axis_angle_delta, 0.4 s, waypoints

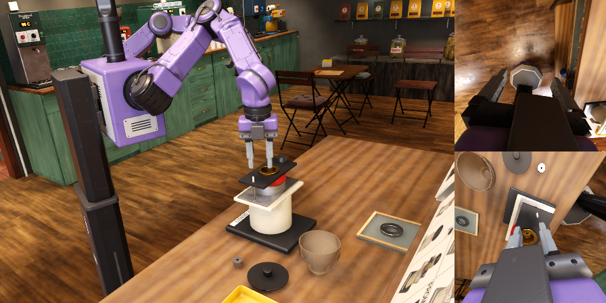R 221 -563 233, 0 0 -100, -78 62 0, 37. L 586 35 254, 0 0 -100, 0 -100 0, 94. Base. Camera -288 -1295 633, 46 81 -38, 85 -52 -8

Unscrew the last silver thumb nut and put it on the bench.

right position: 6.0 2.6 0.0; rotation: 0.01 0.00 -1.00 28.6
left position: 0.0 0.0 0.0
base: 0.0 0.0 0.0
